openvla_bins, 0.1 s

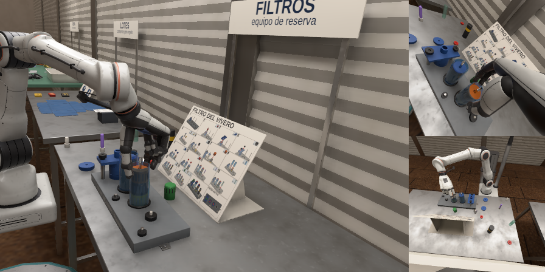R -187 90 871, -8 96 28, 46 -21 86, 69, tips 21 21 177, 34 112 178, 9 111 178, -14 57 90, -31 57 82. Base. Camera 507, 9 -95 -29

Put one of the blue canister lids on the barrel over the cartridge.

128 126 128 128 128 128 129 128 128 128 128 128 128 128 128 128 128 128 129 128 128 128 128 128 128
